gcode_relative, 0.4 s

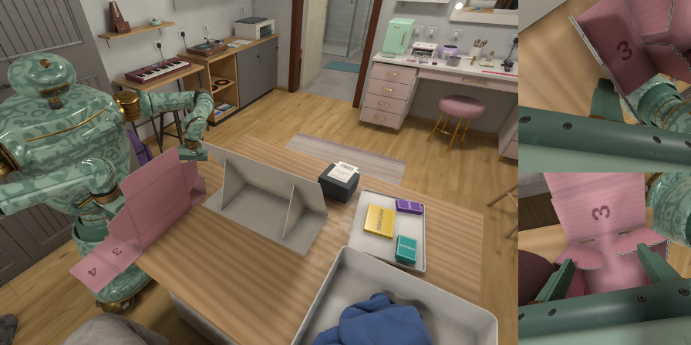R 496 -89 86, -1 1 -100, -100 -8 1, 90. L 454 229 47, 1 -30 -95, -66 -72 22, 0. Base. Camera 1172 -288 727, -47 63 -62, 81 58 -2

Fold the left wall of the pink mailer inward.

T1 G91 G1 X-0.3 Y0.4 Z1.0 A0.0 B0.0 C0.0 S90.3
T2 G91 G1 X2.1 Y-13.9 Z14.7 A14.1 B0.5 C0.1 S0.4
